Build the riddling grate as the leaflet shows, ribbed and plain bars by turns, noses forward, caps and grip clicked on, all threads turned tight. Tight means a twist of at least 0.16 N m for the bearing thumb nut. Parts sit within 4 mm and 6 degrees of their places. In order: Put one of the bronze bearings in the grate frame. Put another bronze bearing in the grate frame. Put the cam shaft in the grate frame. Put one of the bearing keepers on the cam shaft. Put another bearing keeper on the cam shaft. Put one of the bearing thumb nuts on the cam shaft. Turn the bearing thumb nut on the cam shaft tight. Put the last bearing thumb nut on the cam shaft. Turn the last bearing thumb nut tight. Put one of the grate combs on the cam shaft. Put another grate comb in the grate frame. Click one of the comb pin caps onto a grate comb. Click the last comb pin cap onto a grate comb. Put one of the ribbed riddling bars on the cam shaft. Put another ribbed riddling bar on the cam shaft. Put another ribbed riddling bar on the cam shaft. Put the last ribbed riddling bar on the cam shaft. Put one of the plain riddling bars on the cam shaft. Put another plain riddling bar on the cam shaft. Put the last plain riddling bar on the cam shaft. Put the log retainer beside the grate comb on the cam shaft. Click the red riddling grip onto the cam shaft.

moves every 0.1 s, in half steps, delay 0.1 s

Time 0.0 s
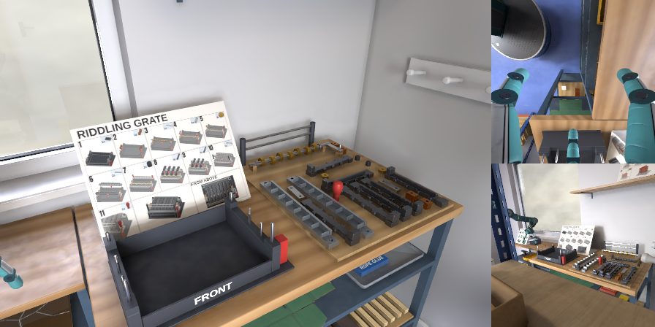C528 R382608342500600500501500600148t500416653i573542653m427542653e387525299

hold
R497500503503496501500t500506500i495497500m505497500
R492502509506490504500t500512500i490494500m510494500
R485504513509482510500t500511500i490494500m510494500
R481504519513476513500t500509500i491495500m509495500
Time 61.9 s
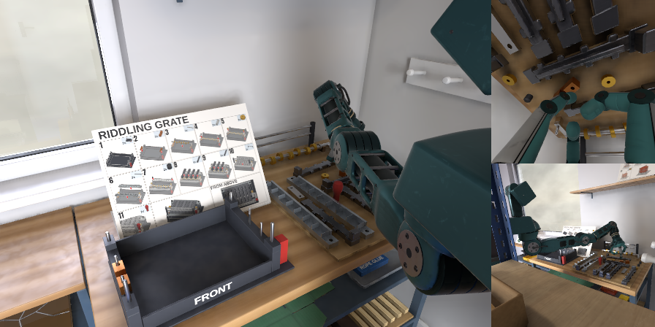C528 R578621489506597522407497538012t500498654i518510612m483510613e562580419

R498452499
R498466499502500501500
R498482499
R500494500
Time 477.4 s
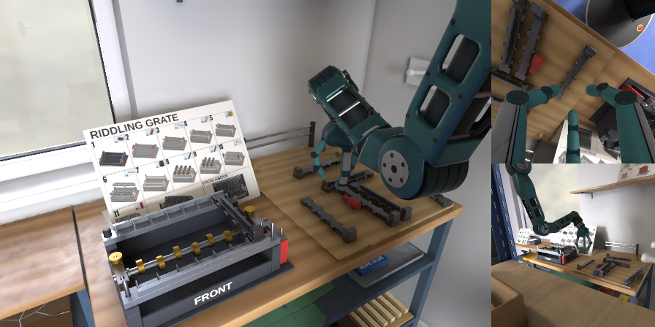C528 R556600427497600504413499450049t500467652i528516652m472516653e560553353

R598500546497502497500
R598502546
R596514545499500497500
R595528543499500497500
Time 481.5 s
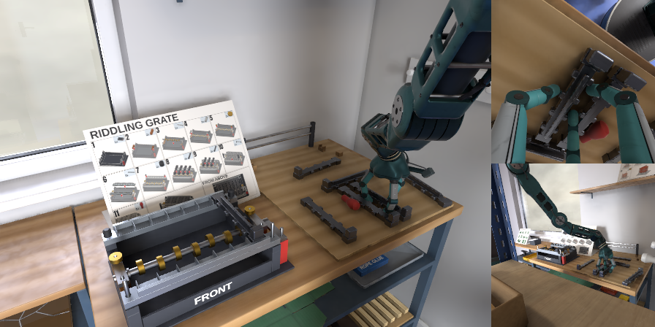C528 R594632444500600500413500451049t500467652i528516653m471516652e572543378

Rt500499500i489494500m510494500
Ri489494499m511494500
Rt500509497i494497497m505497497
Rt500522492i485491490m515491490
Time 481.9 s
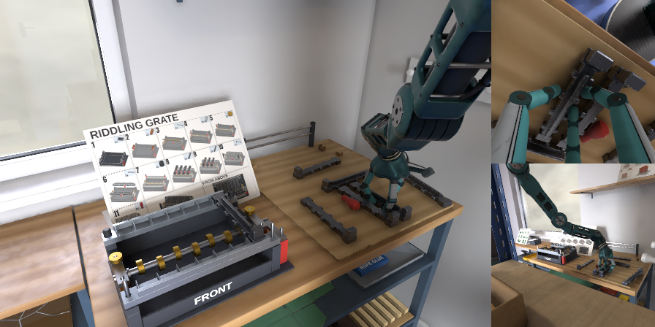C528 R594632444500600500413500451034t500468653i519511653m481511653e572543378

Rt500532486i475485481m524486481
Rt500526489i481488487m518489488
Rt500524491i486491491m514491492
Ri487491492m512492493
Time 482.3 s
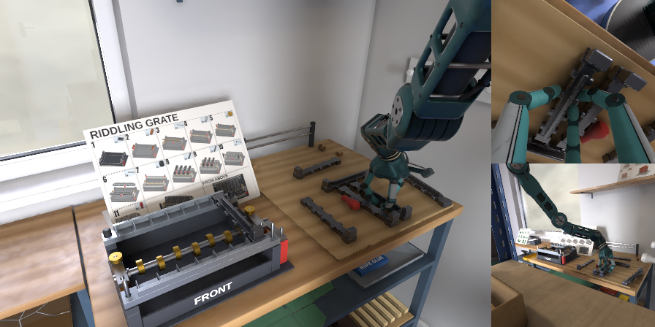C528 R594632444500600500413500452026t500469653i514508650m486508649e572543378

Ri487491492m512491493
Rt500524490i487490492m512491493
R500498500i488490492m512491493
R500490500t500525490i488490492m511490493
R500480500t500528488i487489491m513489492
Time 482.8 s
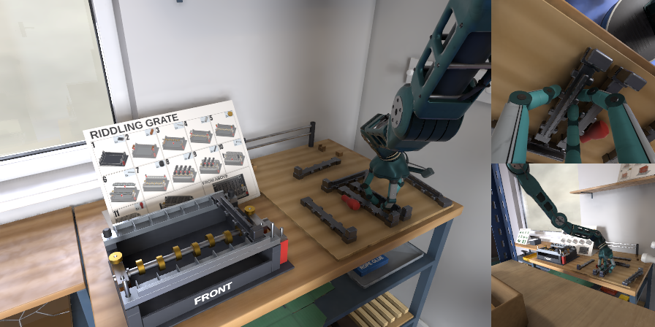C528 R594632444500600500413500452026t500469653i514508650m486508649e572543378

R499460502t500530486i484487488m515487489
R497440501t500533484i481485485m518485486
R491416501i480484485m519485485
R480402500i481484485m519484485
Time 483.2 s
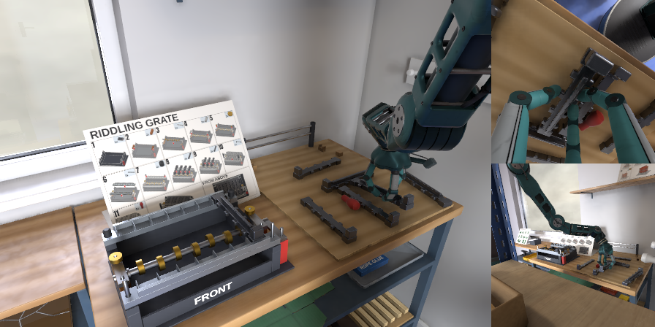C528 R594624444500600500412500452025t500469653i514508649m486508649e571546374

R463398499i482484486m518484486
R447406497i482484486m518484486
R427422493502500501500i482484486m517484486
R412438488i483483486m517484485
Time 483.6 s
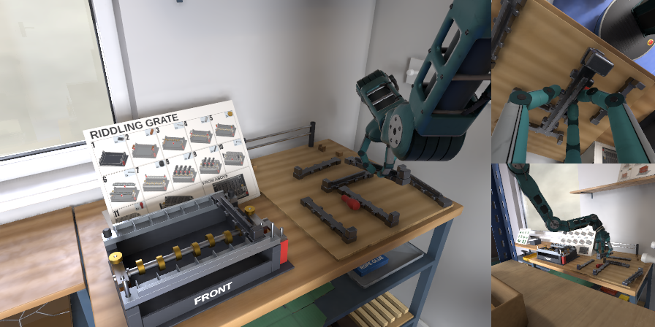C528 R586604444500600500413500452025t500469653i513508649m487508649e568548369

R399460483501498503500t500533483i483483486m517484486
R395476481i483483486m517484486
R392488478502500501500i484483487m516484486
R393494476t500534483i484483487m516483486
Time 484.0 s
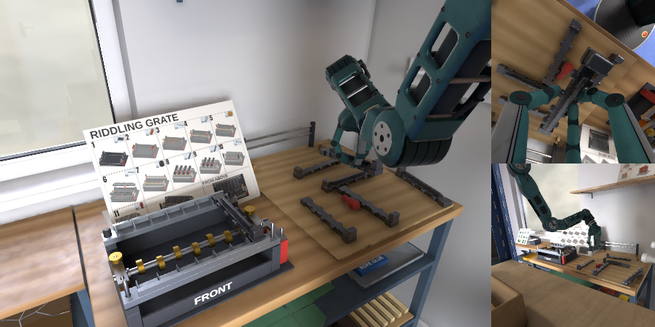C528 R565597440499600501413500451025t500469653i513508649m487508649e562549367

R395498470502500501500i484483487m516483486
R397498467i485483487m515483487
R398496458501500503500i485483488m515483487
R400496455503500503500i485483488m515483487
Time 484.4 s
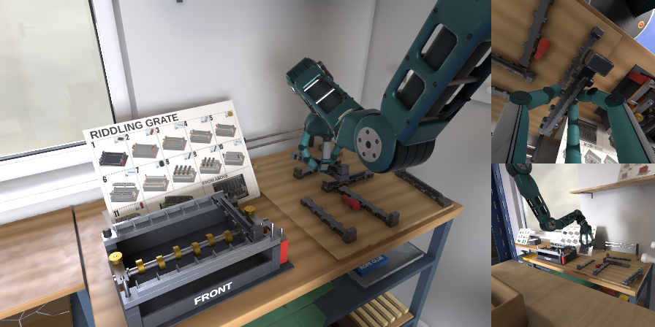C528 R543598434499600502413501451025t500469653i513508649m487508649e555549364

R405496448i485482488m515483487
R407496443502498501500i486482488m514483487
R410496440t500534482i486482488m514483487
R411496438i486482488m514483487
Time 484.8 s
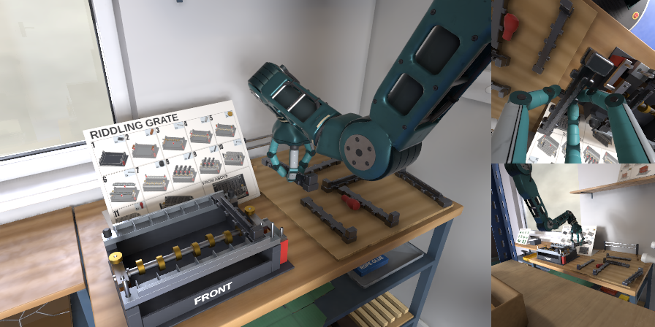C528 R523597423499600504413501450025t500469653i513508649m487508649e548549360

R409496444502500501500i487482488m513483487
R402496454i487482489m513482488
R398496465501500503500i487482489m513482488
R395496470501500503500i488482489m513482488
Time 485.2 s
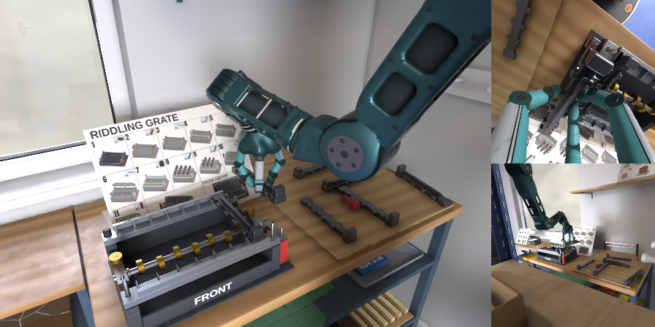C528 R503598412499600505413501450025t500469653i513508649m487508649e540548358

R397496467i488482489m512482488
R403498456i488482489m512482488
R420504442i489481490m512482489
R439512430t500535482i489481490m511482489
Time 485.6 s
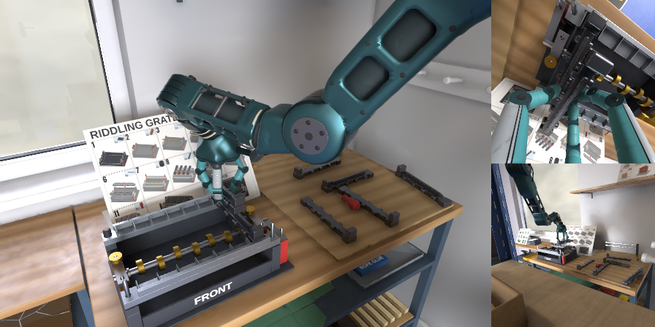C528 R482598405498600505413501450025t500469653i513508649m487508649e526541359

R468518432i489481490m511482489
R490522443i490481490m511482489
R506526461i490481490m511482489
R509522480t500535481i490481490m510482489
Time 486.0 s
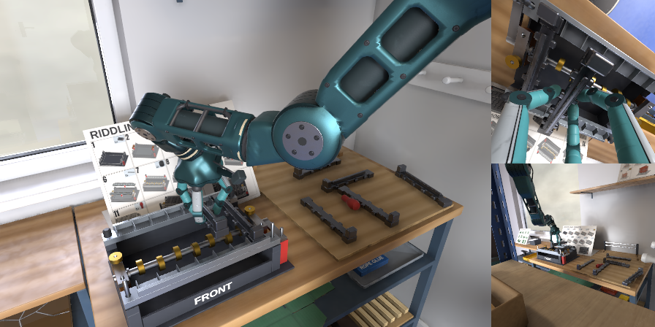C528 R476603392498600505413501450025t500469653i513508649m487508649e522540354

R508512491i491481490m510481489
Ri491481490m510481489
Ri491481491m509481490
Ri491481491m509481490
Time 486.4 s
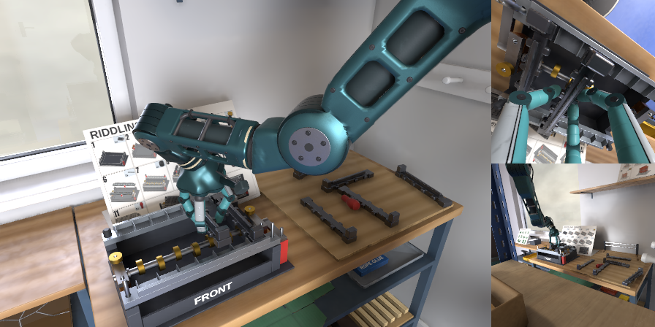C528 R477606390498600505413500450025t500469653i513508649m487508649e523541352

R502496501502500501500i491481491m509481490
Ri491481491m509480490
Ri491482491m509480490
R501494498504498502500i491482491m508480490
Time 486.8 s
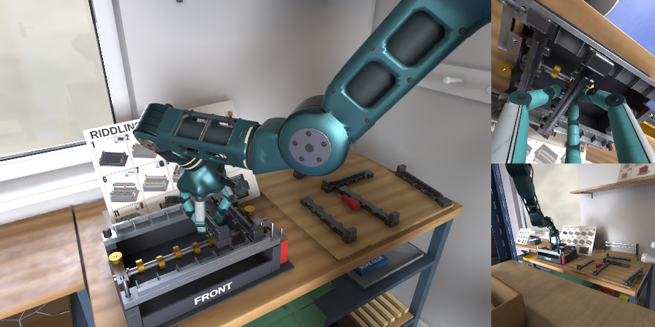C528 R477606390497600505413500450025t500469653i513508649m487508649e524542352

R501496498508498501500i491482491m508480490
R502496496512498503500i491482491m508480490
R502496496511500505500i491482492m508480490
R502496496511500505500i491482492m508480490
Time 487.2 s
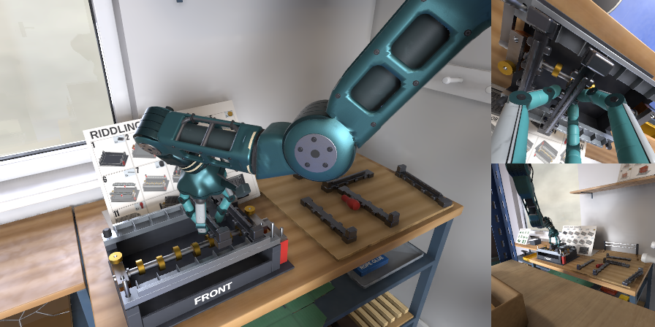C528 R477606390496599511414502449025t500469653i513508649m487508649e525543351

R503496497509500504500i491482492m508480490
R503496499507498503500i491482491m508480490
Ri491482491m508480490
Ri491482491m508480490
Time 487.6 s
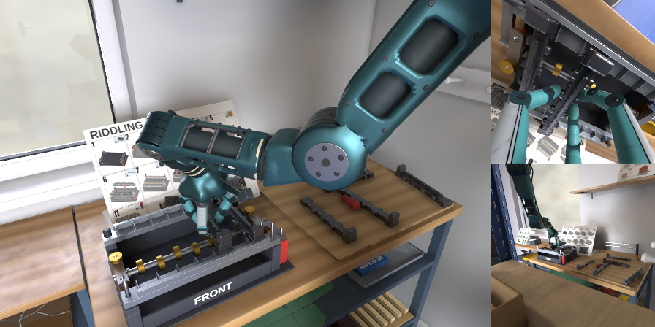C528 R477606390493598516414502449025t500469653i513508649m487508649e528545349

R501496498i491482491m508480490
Ri491482491m508480490
Ri491482491m508480490
Ri491482491m508480490
Ri491482491m508480490
Ri491482491m508480490
R503494499i491482491m508480490
Ri491482491m508480490
Ri491482491m508480490
Ri491482491m508480490
R500496500i491482491m508480490
R499500502500502500500i491482491m508480490
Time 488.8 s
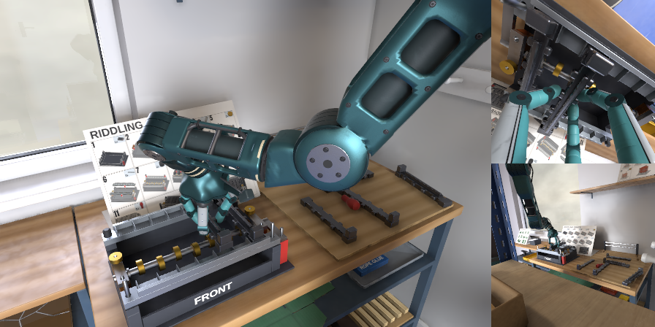C528 R477606390493598516414502449025t500469653i513508649m487508649e528545348

R497504501i491482491m508480490
R500506500i491482491m508480490
R502506496500500500500i491482491m508480490
R504504495i491482491m508480490
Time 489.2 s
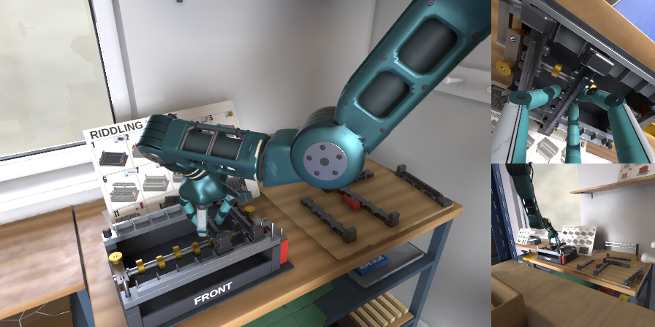C528 R477608390493599516414502450025t500469653i513508649m487508649e527545349

R504504495i491482491m508480490
R503506497i491482491m508480490
R501508498i491482491m508480490
R500506500i491482491m508480490
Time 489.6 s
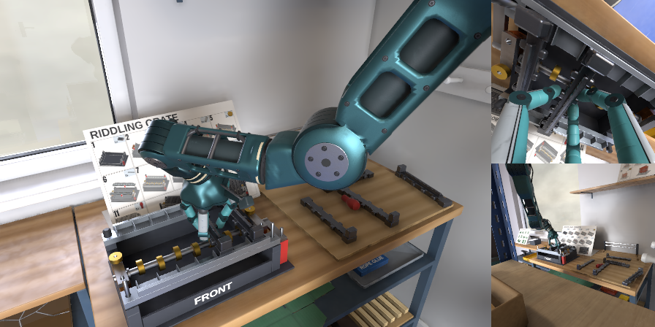C528 R478610389493599515414502450025t500469653i513508649m487508649e528545349

R500506500i491482491m508480490
R500506500i491482491m508480490
R500506500i491482491m508480490
Ri491482491m508480490
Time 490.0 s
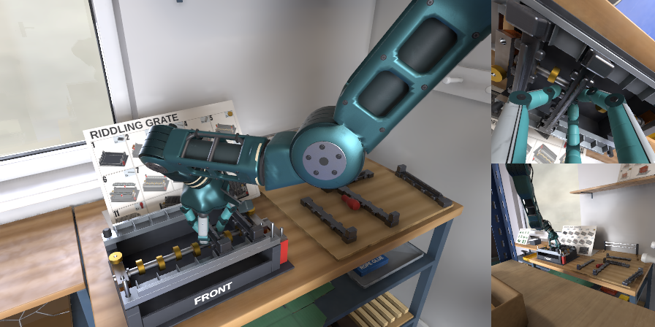C528 R477612390493599515414502450025t500469653i513508649m486508650e527544349

Ri492482491m508480490
Ri492482491m508480490
Ri492482491m508480490
R500496500i492482492m508480491
Ri492482492m508480491
Ri492482492m508480490
Ri491482492m508480490
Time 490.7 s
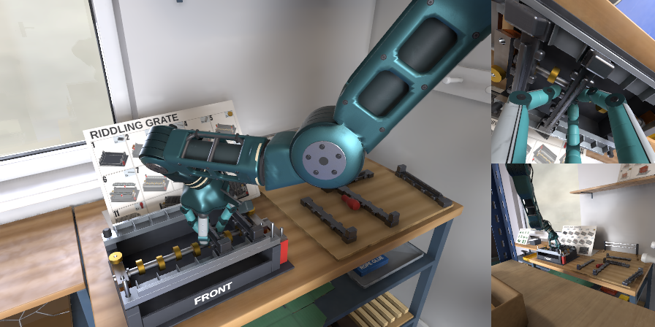C528 R477612390493599515414502450025t500469653i513508649m486508649e527544349

R500500500500500500500t500531484i492485493m507483492
Rt500514495i496494498m504494497
Rt500499500i501500500m499500500
Rt500499500
Rt500499500i502501500m498501500
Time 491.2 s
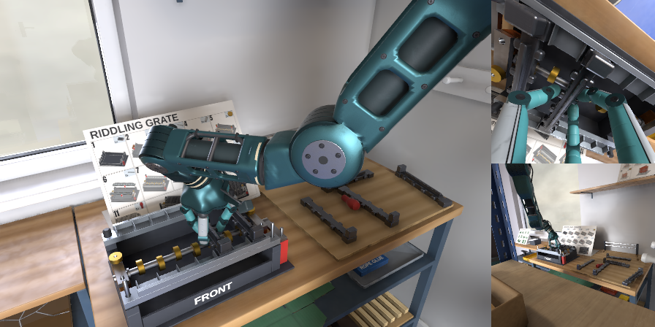C528 R477612390493599515414502450027t500467653i514508649m486508650e527544349

Rt500499500i502501500m498501500
Rt500498499i504502500m497502500
Rt500498499m497502500
Rt500498500i503502500m497502500
Rt500501500i501501500m499501500
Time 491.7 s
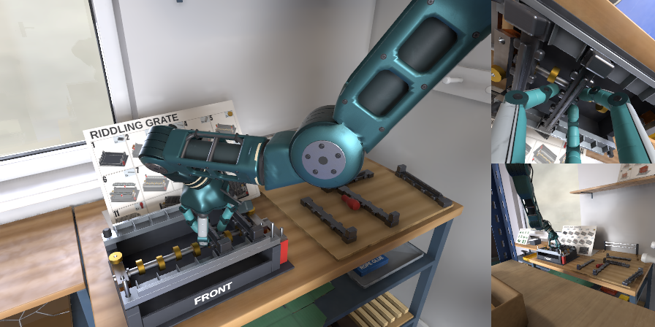C528 R477612390493599515414502450034t500465652i517510649m483510650e527544349

Rt500503501i502501501m498501501
R501490498t500504500i506503502m494504502
R503476499t500502500i508505502m491505502
R514460504501500503500t500499500i509505502m491505502
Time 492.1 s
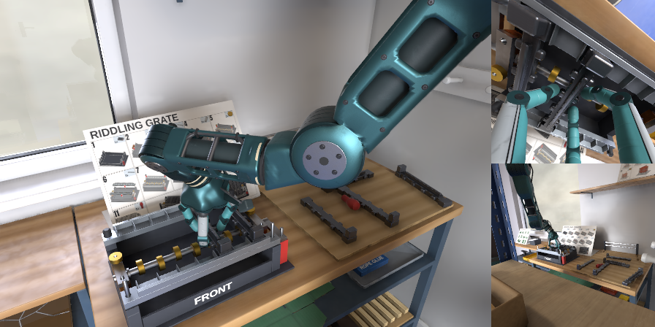C528 R477611390493599515414502450039t500466653i521512650m479512651e527544349

R529450513504500506500
R555456528506500507500t500499500i504502501
R580468541505500504500
R598480551m499501500
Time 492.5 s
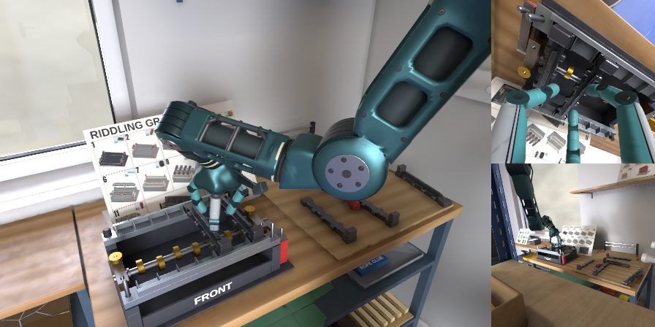C528 R485602393489598518414500450050t500466653i529516652m472516652e534548348

R601490554499500497500
R600496556498500495500
R598498555498500495500
R601500554498500495500
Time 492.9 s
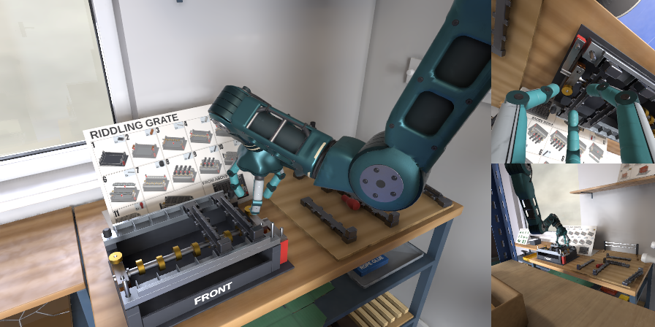C528 R506600405491598517414500449051t500466653i529517652m471517652e547552347

R601500554
R601500554499502497500
R601500554
R601500554
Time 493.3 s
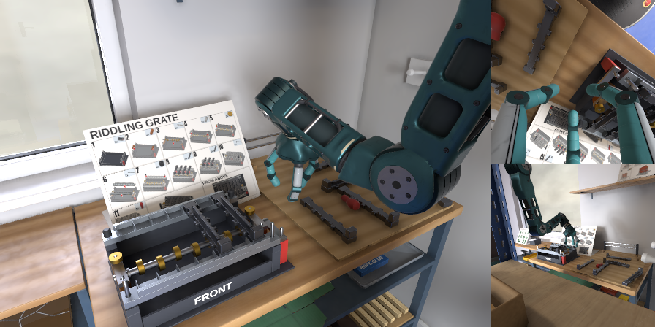C528 R527600416492599515414501450051t500466653i529517652m471517652e556554347

R601500554501500498500
R601500554
R601500554
R598500555
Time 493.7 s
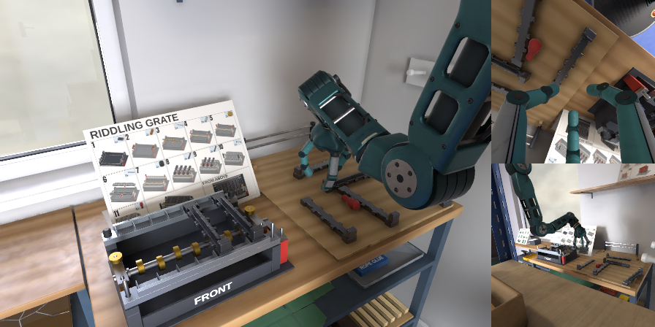C528 R548600427492599514414501450051t500466653i529517652m471517652e560554348

R600500556
R600498556
R601500554
R599500553
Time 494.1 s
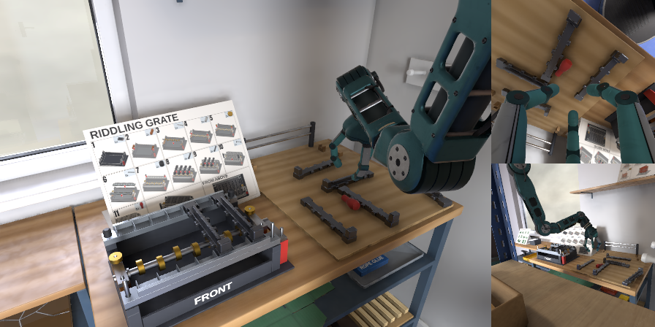C528 R569600438492599514414501450051t500466653i529517652m471517652e564553355

R601504554
R600510556
R596522554
R590540549
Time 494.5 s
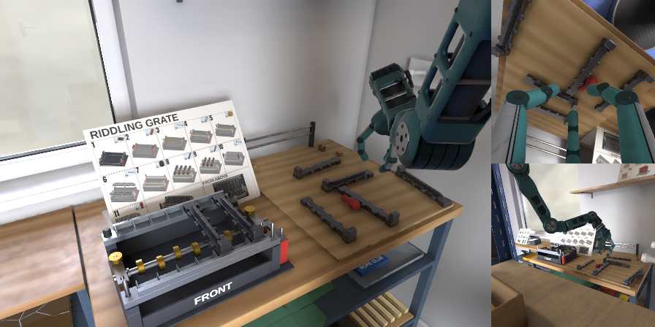C528 R590601449493599515414501450051t500466653i529517652m471517652e570550365

R580556543
R558568532
R534570521
R515558511
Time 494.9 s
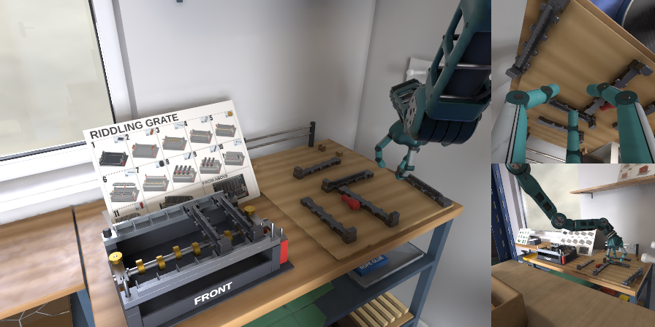C528 R605613457492599514414501450051t500466653i529517652m471517652e577543376

R505544504
R500526500
hold
hold
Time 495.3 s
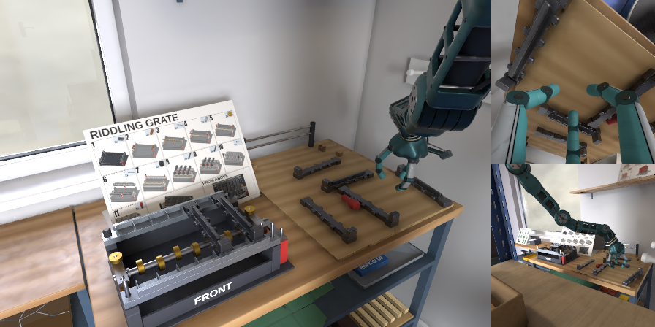C528 R607621458493599515414501450051t500466653i529517652m471517652e580540381

hold
hold
hold
R497502501
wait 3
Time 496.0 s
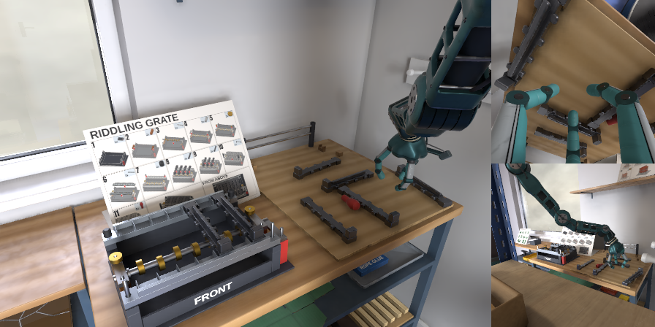C528 R606622458493599515414502450051t500466653i529517652m471517652e579540382

R500498500
hold
Re499510497
R500500500e499518493
Re498526490
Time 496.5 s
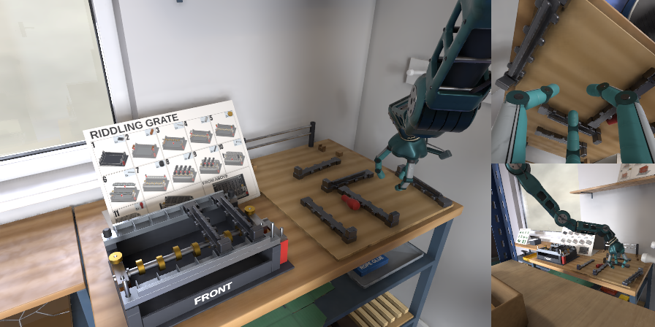C528 R606621458493599515414502450051t500466653i529517652m471517652e579540381

R500498500e498528490
Re498532490
Re498536490
Re497540492
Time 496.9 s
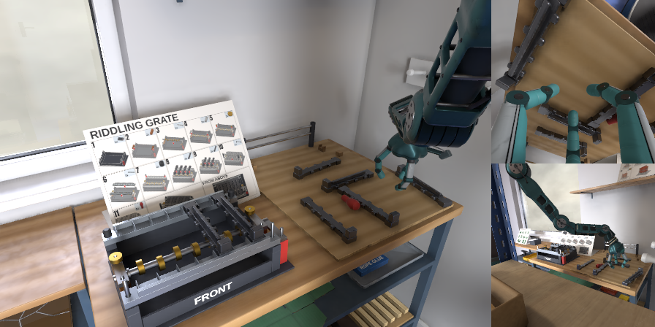C528 R606621458493599515413502450051t500466653i529517652m471517652e579546379

Re499542493
Re499542493
Re500544496
Re499544497
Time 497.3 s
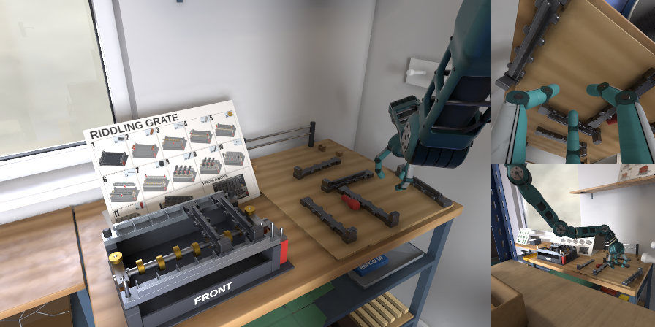C528 R606621458493599515414502450051t500466653i529517652m471517652e578555377

Re499544497
Re500542500
Re499542502
Re501542503
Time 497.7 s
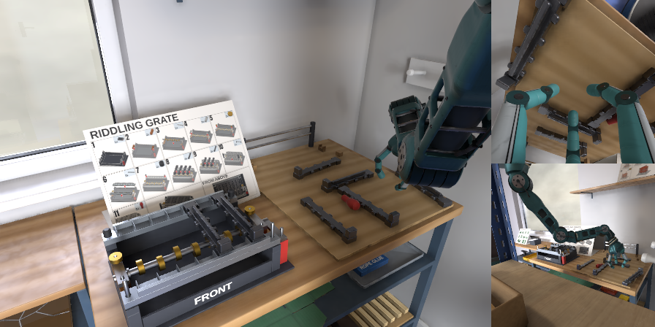C528 R606621458493599515413502450051t500466653i529517652m471517652e578564377

Re500542504
Re502540505
Re501538507
Re503538508
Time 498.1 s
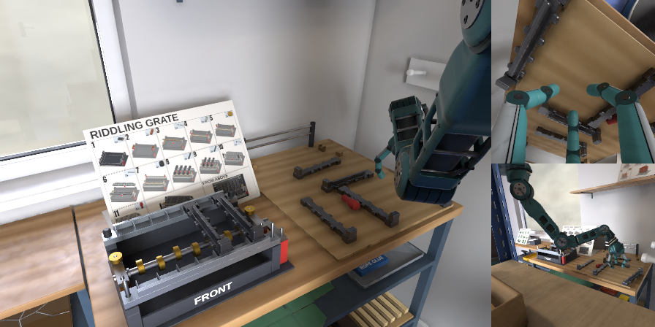C528 R606621458493599515414502450051t500466653i529517652m471517652e578573377

Re502538510
Re502538510
Re502536510
Re504534511
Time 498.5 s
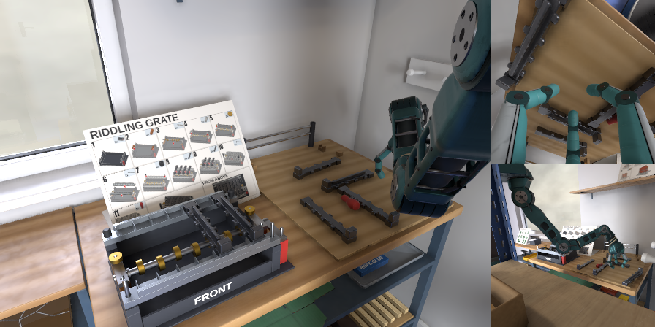C528 R606621458493599515414502450051t500466653i529517652m471517652e579581379

Re502530510
Re502524510
R500502500e501518507
Re502514505
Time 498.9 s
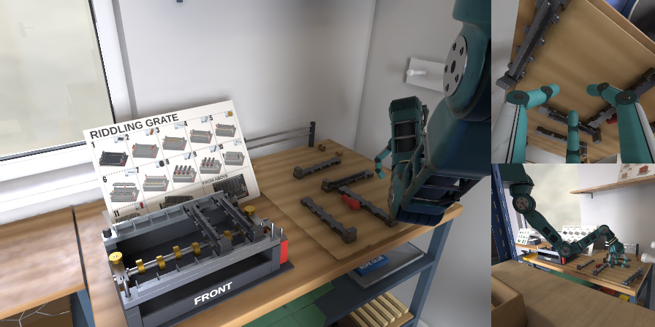C528 R606621458493599515414502450051t500466653i529517652m471517652e579587381

R500502500
Re501506503
hold
hold
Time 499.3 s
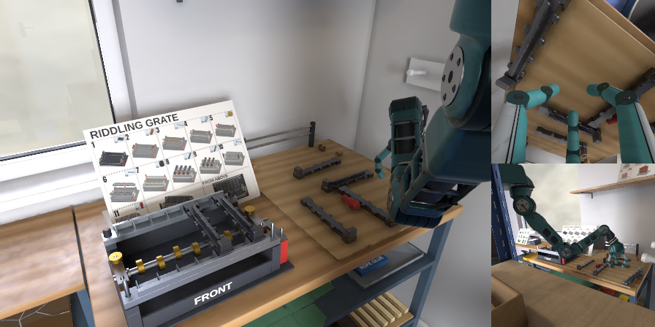C528 R606621458493599515414502450051t500466653i529517652m471517652e579589382

hold
hold
R509498504498502499500
R521494511496504498500
R535492519494508498500
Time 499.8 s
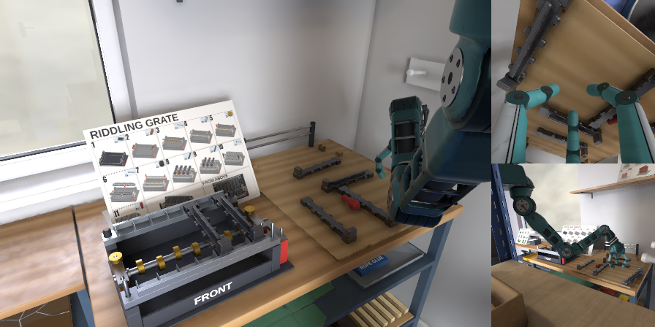C528 R608621459494599514413502451051t500466653i529517652m471517652e580589382

R545496526491514496500
R556498533487518494500
R563500536487518494500
R559502534489516495500
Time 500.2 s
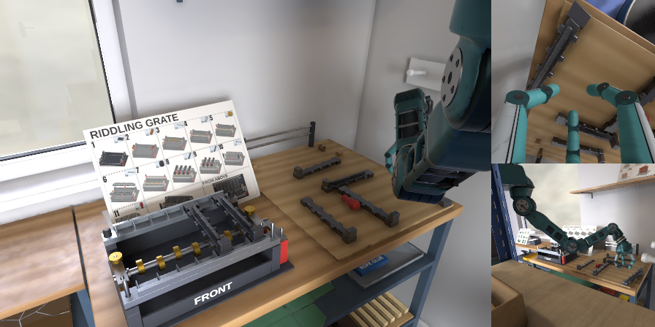C528 R618620464497600507409500459051t500466653i529517652m471517652e584582390

R549502528489516495500
R537504520493512497500
R529506514496506498500
R517514507
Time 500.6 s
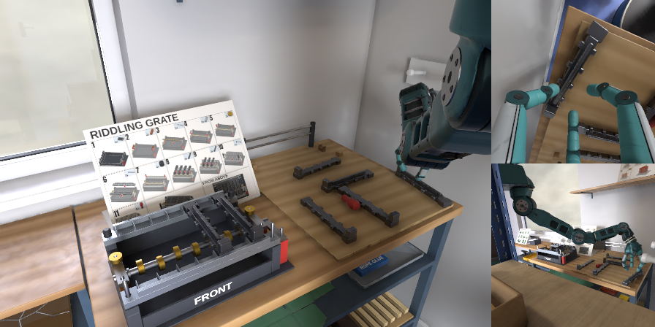C528 R627621470499600500405500468051t500466653i529517652m471517652e589568401

R507516503
R502512501
hold
hold
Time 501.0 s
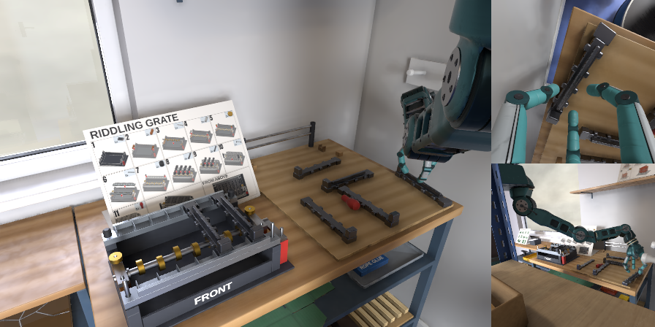C528 R629623470500600500405500469051t500466653i529517652m471517652e591565402

hold
R501512503498502499500
R501522503
R499522502
R499518502
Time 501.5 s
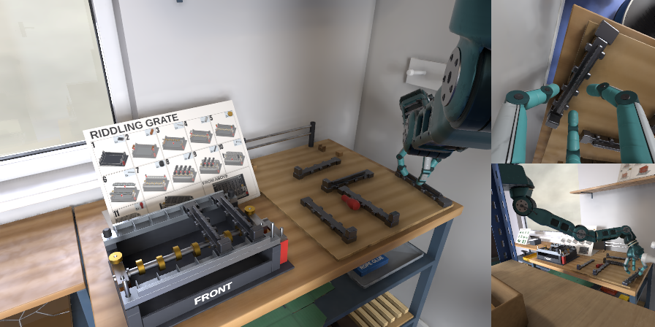C528 R629626471500600499405500470051t500466653i529517652m471517652e591563403

hold
hold
hold
R501510498
